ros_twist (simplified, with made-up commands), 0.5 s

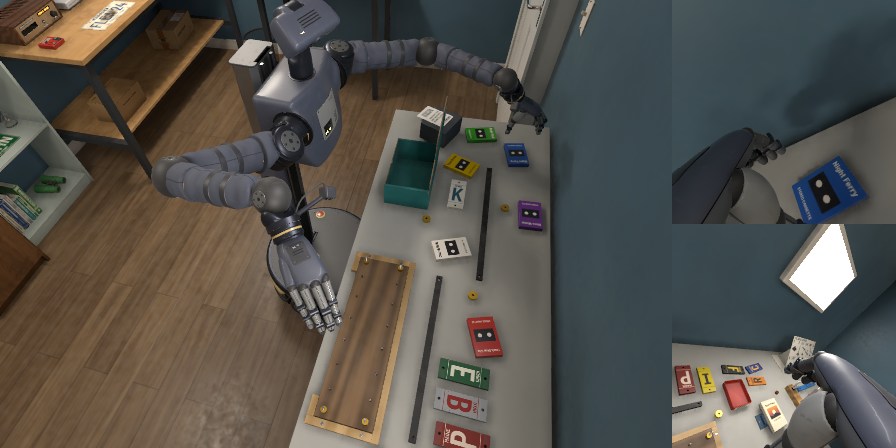R 385 -662 412, 26 -25 -93, 67 -65 36, 96, tips 15 -12 123, 21 106 124, 4 106 125, -13 107 122, -28 104 102. L 716 301 110, 0 0 -100, -95 -30 0, 87, tips 15 4 124, 21 -97 126, 4 -98 125, -12 -98 122, -28 -97 106. Base. Camera 588 -971 1135, -27 54 -80, 93 36 -8

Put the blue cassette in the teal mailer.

right_twist: {linear: {x: 0.000, y: 0.000, z: 0.000}, angular: {x: 0.00, y: 0.00, z: 0.00}}
right_gripper: {position: 0.096}
right_thumb: {thumb_x: 0.000, thumb_y: 0.000, thumb_z: 0.000}
right_index: {index_x: 0.000, index_y: 0.000, index_z: 0.000}
right_middle: {middle_x: 0.000, middle_y: 0.000, middle_z: 0.000}
right_ring: {ring_x: 0.000, ring_y: 0.000, ring_z: 0.000}
right_little: {little_x: 0.000, little_y: 0.000, little_z: 0.000}
left_twist: {linear: {x: 0.005, y: -0.024, z: -0.118}, angular: {x: 0.00, y: 0.00, z: -0.03}}
left_gripper: {position: 0.087}
left_thumb: {thumb_x: 0.000, thumb_y: 0.000, thumb_z: 0.000}
left_index: {index_x: 0.000, index_y: 0.000, index_z: 0.000}
left_middle: {middle_x: 0.000, middle_y: 0.000, middle_z: 0.000}
left_ring: {ring_x: 0.000, ring_y: 0.000, ring_z: 0.000}
left_little: {little_x: 0.000, little_y: 0.000, little_z: 0.000}
cmd_vel: {linear: {x: 0.000, y: 0.000}, angular: {z: 0.000}}
